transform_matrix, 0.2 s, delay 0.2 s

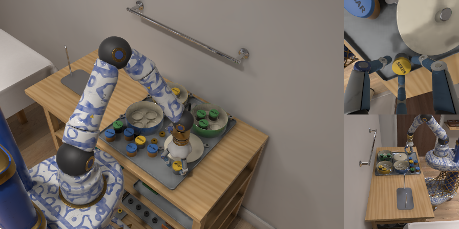R 390 -159 46, 0 0 -100, 53 -85 0, 51, tips 0 -33 147, 29 17 147, -29 17 147. Base. Camera -269 -582 1121, 57 41 -71, 62 -78 5
matrix: 0.848 0.529 -0.003 0.390 0.529 -0.848 0.000 -0.159 -0.002 -0.002 -1.000 0.046; gripper: 0.051; thumb: 0.000 -0.033 0.147; index: 0.029 0.017 0.147; middle: -0.029 0.017 0.147
base: 0.000 0.000 0.000

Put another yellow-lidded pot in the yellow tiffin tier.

matrix: 0.849 0.529 -0.003 0.390 0.529 -0.849 0.000 -0.159 -0.002 -0.002 -1.000 0.046; gripper: 0.023; thumb: 0.000 -0.017 0.142; index: 0.009 0.005 0.140; middle: -0.009 0.005 0.140
